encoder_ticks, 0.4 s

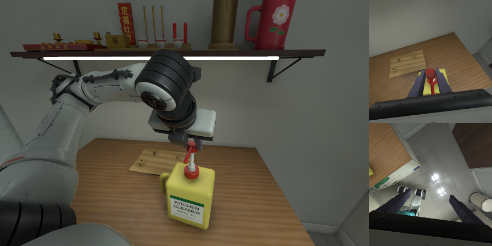R joints -23 135 49 99 -47 97 -140, 386 -269 1152, 0 0 -100, 0 -100 0, 128. L joints 129 63 -90 140 88 -108 99, 386 302 1103, 55 31 -78, 49 -87 0, 33. Torso joints 327. Base. Head 47 25. Camera 133 67 1330, 62 66 -42, 73 -69 0
1790,3584,2605,3180,1518,3156,460,128,3511,2770,1019,3639,3054,821,3175,33,327,0,0,2048,2580,2328

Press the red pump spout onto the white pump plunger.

1790,3584,2605,3180,1518,3156,460,128,3496,2775,1011,3654,3037,829,3186,0,327,0,0,2048,2580,2328
